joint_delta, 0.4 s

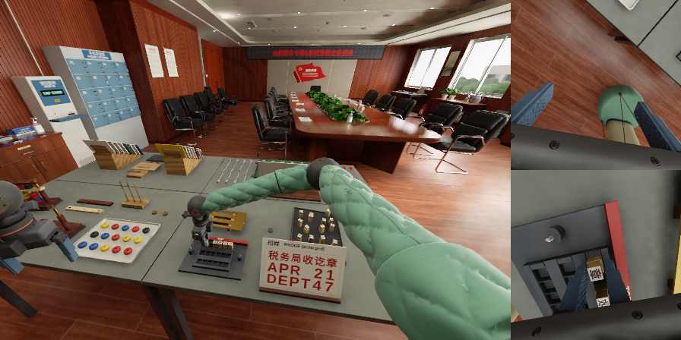R joints 83 21 -107 93 -98 71 8, 757 40 51, 0 0 -100, 91 -41 0, 24. L joints 103 78 -104 125 -89 87 -133, 594 432 293, 0 0 -100, 0 -100 0, 110. Torso joints 755. Camera 151 -20 741, 84 -25 -48, -28 -96 1

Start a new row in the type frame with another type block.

R515506510514511515503500
